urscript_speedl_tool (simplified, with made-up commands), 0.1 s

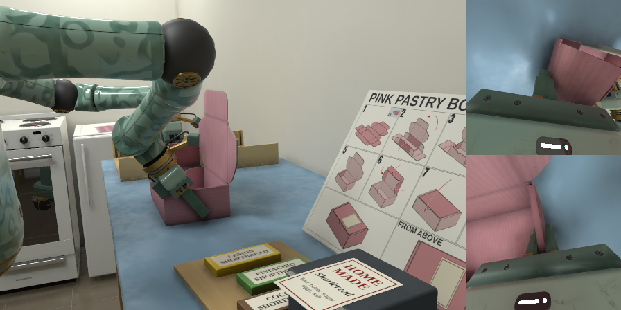R -79 292 864, 55 81 17, 32 -1 -95, 9. L -161 262 1103, 13 93 -36, 29 -38 -88, 0. Base. Camera 317, -1 20 98, 100 4 0

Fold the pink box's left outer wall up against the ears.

right: speedl(in_tool([0.000, 0.000, 0.000, 0.00, 0.00, 0.00]), a=5)
right: rq_move(245)
left: speedl(in_tool([-0.001, 0.040, -0.019, -0.08, 0.27, 0.01]), a=5)
left: rq_move(255)
set_base([0.000, 0.000, 0.00])
